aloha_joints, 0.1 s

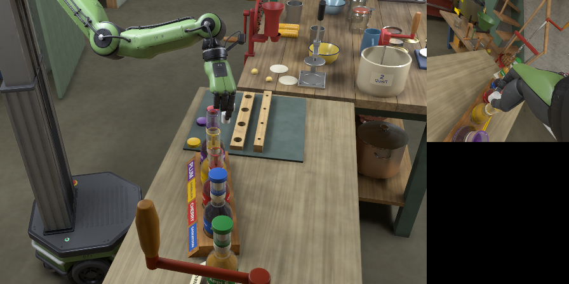R joints 34 42 67 -92 67, 519 -593 278, 0 0 -100, 3 -100 0, 8, tips 15 31 124, 15 64 125, 7 44 63, -10 43 56. Torso joints 869. Base. Camera 306 -1609 941, 14 79 -59, 98 -18 -1
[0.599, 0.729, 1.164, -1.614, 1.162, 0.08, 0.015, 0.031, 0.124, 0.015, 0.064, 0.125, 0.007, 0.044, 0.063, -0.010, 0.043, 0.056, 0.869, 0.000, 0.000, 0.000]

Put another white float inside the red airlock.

[0.670, 0.792, 1.025, -1.602, 1.193, 0.00, 0.016, 0.042, 0.120, 0.017, 0.053, 0.122, 0.007, 0.044, 0.063, -0.010, 0.043, 0.056, 0.869, 0.000, 0.000, 0.000]
